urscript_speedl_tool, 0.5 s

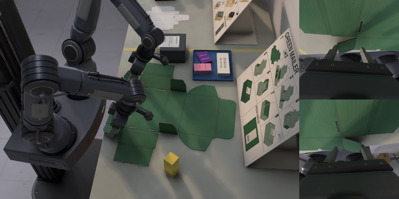R -195 1002 778, -42 90 13, -20 4 -98, 73. L -137 1002 1032, -44 90 6, -24 -5 -97, 73. Base. Camera 1039, -5 74 67, 100 6 0

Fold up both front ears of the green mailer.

speedl(in_tool([-0.029, -0.034, -0.045, 0.49, 0.02, -0.29]), a=5) # right
rq_move(144) # right
speedl(in_tool([-0.028, 0.034, -0.044, -0.49, 0.02, 0.30]), a=5) # left
rq_move(143) # left
set_base([0.000, 0.000, 0.000])
